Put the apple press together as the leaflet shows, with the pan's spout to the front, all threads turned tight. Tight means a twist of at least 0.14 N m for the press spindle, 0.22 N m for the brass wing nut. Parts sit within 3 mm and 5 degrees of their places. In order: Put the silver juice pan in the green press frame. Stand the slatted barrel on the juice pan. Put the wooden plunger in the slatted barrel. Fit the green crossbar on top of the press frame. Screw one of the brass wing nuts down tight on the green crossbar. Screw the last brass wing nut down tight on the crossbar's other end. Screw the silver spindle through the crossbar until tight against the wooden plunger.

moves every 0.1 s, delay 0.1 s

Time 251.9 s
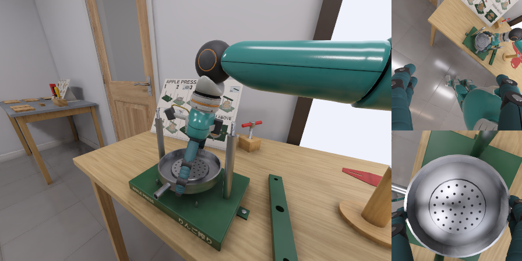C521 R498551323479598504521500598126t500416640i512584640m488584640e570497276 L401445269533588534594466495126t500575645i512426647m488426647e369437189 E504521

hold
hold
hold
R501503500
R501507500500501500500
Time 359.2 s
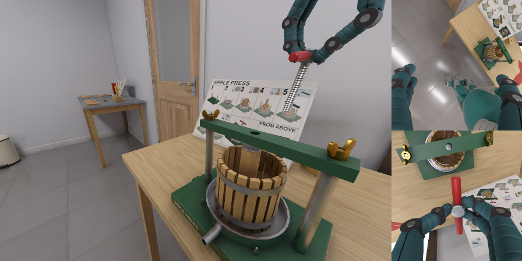C521 R543488310498599516444485582012t500485644i512514646m488514646e606439261 L401445269533588534594467495126t500575645i512426647m488426647e369437189 E504521

R455505477485491498500
R465507482490492498500e471499518
R476507488494495499500e481498510
R489504494497498499500e491500505
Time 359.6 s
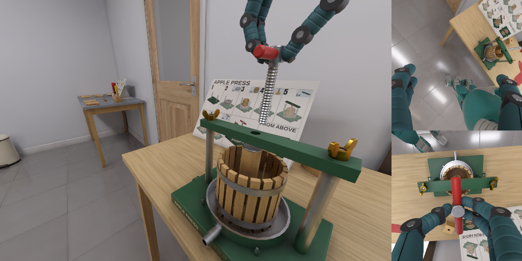C521 R528490303500600501435499576012t500485644i512514646m488514646e595439268 L401445269533588534594467495126t500575645i512426647m488426647e369437189 E504521

R498501498499499500500e497501501
hold
hold
hold
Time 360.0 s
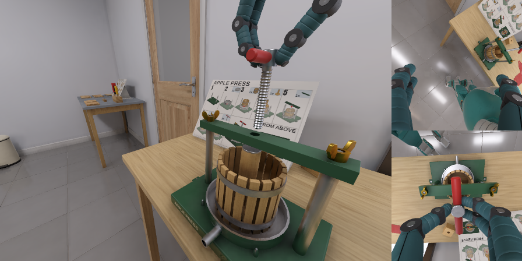C521 R526491302500600499434501575012t500485644i512514646m488514646e593439269 L401446269533588534594466495126t500575645i512426647m488426647e369437189 E504521

hold
R499503502501500500500
R498508502
R499508501
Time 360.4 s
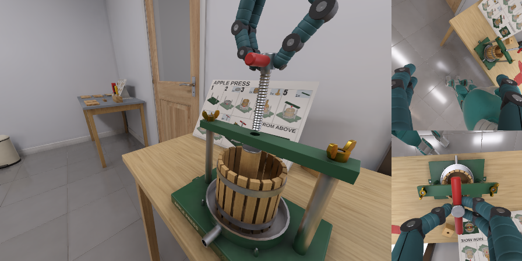C521 R526493302500600500434500575012t500485644i512514646m488514646e593440269 L401446269533588534594466495126t500575645i512426647m488426647e369437189 E504521

R500505501
R500504501
R500504500500501500500
R500503500500505500500
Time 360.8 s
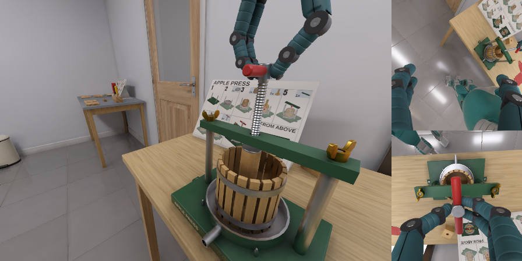C521 R526495302500600500434500575012t500485644i512513646m488514646e593441270 L401446269533588534594466495126t500575645i512426647m488426647e369437189 E504521

R500502500500512500500
R499502500500527500500
R499502500500541500500
R499502500500548500500e499491498
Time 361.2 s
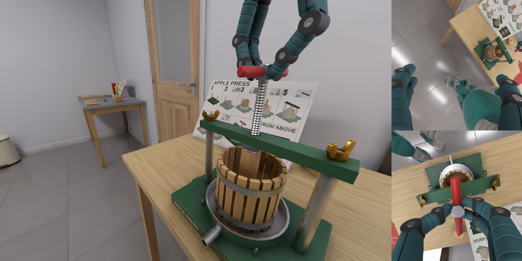C521 R526495302500600500459500591011t500485644i512513646m488514646e593441270 L401446269533588534594466495126t500575645i512426647m488426647e369437189 E504521

R499502500500549501500
R499502500500549501500
R499502500500549500500e497491497
R499502501500550500500
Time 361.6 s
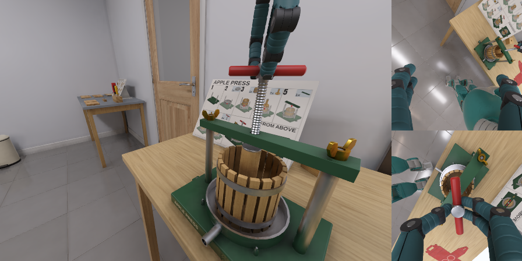C521 R525495302500600500531500595011t500485644i512513646m488514646e592437269 L401445269533588534594467495126t500575645i512426647m488426647e369437189 E504521

R499502501500546500500
R499502500500529500500
R499501500500510500500
hold
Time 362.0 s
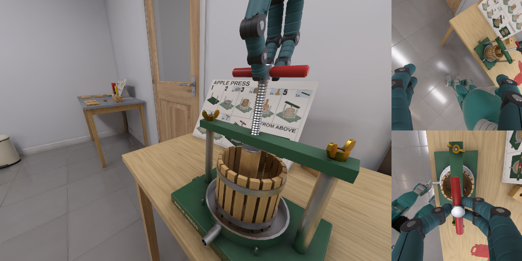C521 R525495303500600500575500566011t500485644i512513646m488514646e591434268 L401446269533588534594466495126t500575645i512426647m488426647e369437189 E504521

hold
R500500500
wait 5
R500500500
hold
Rt500520490i500485494m500483493
Rt500510496i500493497m500492497
R499501501t500499500i500500501m500500501
Rt500498500i500501500m500501500
R499502502t500497500i500503500m500503500
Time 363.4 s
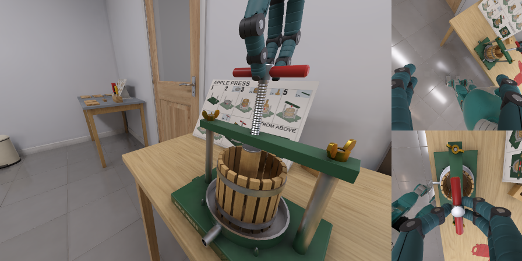C521 R525495303500600500575500566015t500483645i512515647m488516647e591434268 L401446269533588534594467495126t500575645i512426647m488426647e369437189 E504521

R497502504t500497500i500504499m500504499
R496500507t500491500i500510500m500510500
R497499512t500483501i500517501m500520500
R498500518t500477501i500523501m500524500
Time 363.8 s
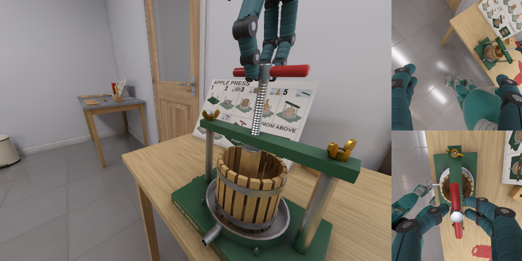C521 R524495305500600500575500566028t500477645i512521646m488522646e590434268 L401446269533588534594466495126t500575645i512426647m488426647e369437189 E504521

R505501523t500477500i500524500m500523500
R514500526m500514500
R524500520
R532501509500499500500
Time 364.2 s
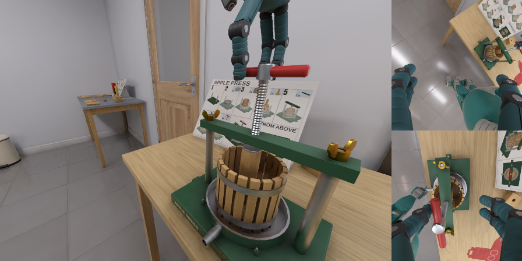C521 R530495316500600500575500566080t500450645i512547647m488547647e589437270 L401446269533588534594466495126t500575645i512426647m488426647e369437189 E504521

R533501495
R528501482e527496483
R515501473500498500500
R501500469t500499501
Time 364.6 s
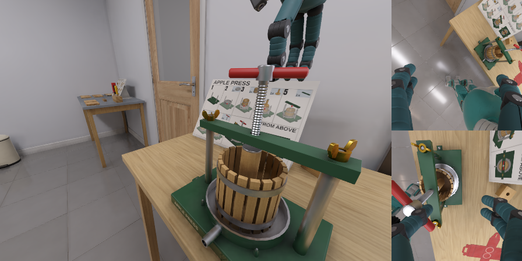C521 R540496312500600500575500566079t500452645i512548646m488548647e597437266 L401446269533588534594466495126t500575645i512426647m488426647e369437189 E504521

R488501474500498499500
R477501484
R471501496499499500500t500498500
R472500509t500498500
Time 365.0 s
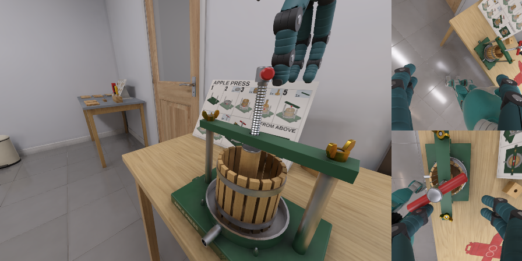C521 R534496302501600500573499568078t500452646i512548646m488548647e599436264 L401446269533588534594466495126t500575645i512426647m488426647e369437189 E504521

R479500521500499500500
R488501531t500498499
R502501532500499500500e487504508
R515501529e497503503
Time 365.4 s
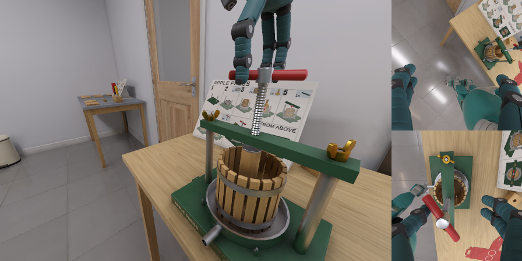C521 R527496312501600499572500569081t500449646i512548646m488548647e589437270 L401446269533588534594467495126t500575645i512426647m488426647e369437189 E504521

R524500520501499501500t500501500
R531500507t500502500
R530500493501499500500t500503500
R524501481t500503500
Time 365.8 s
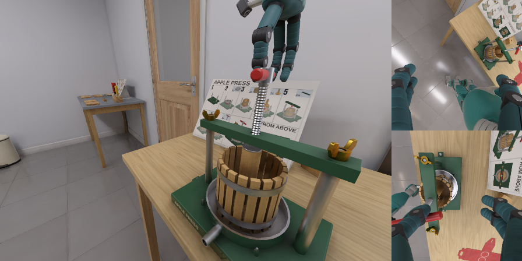C521 R539496318500600500571500570082t500449645i512548646m488548647e595438268 L401445269533588534594466495126t500575645i512426647m488426647e369437189 E504521

R512502473500499500500t500503500
R499501469499499500500
R486501473499498499500t500501501
R475500481t500499501e490493503
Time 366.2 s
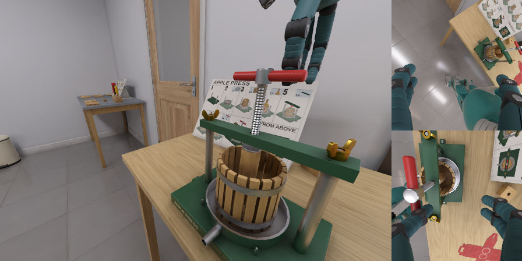C521 R541497307500600500570500571078t500453645i512548646m488548647e601438264 L401445269533588534594466495126t500575645i512426647m488426647e369437189 E504521

R470501494e480494510
R469501508500499500500t500497500
R476501520
R486500528500499501500t500498500
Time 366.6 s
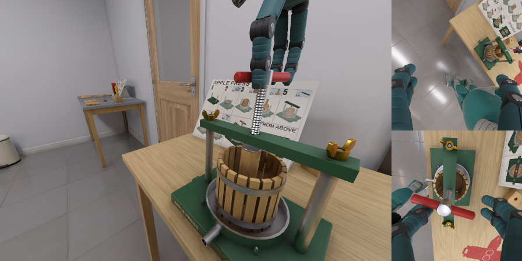C521 R528497307501600500569500573079t500452646i512548646m488548647e594436268 L401446269533588534594467495126t500575645i512426647m488426647e369437189 E504521

R500501530
R514501528500499500500
R525500519t500501499
R531500508
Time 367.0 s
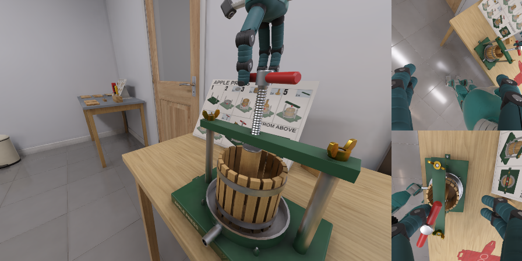C521 R532497319500600499567500574082t500449646i512548646m488548647e589439271 L401445269533588534594466495126t500575645i512426647m488426647e369437189 E504521

R525500501501499500500
R511500499t500502500
hold
hold
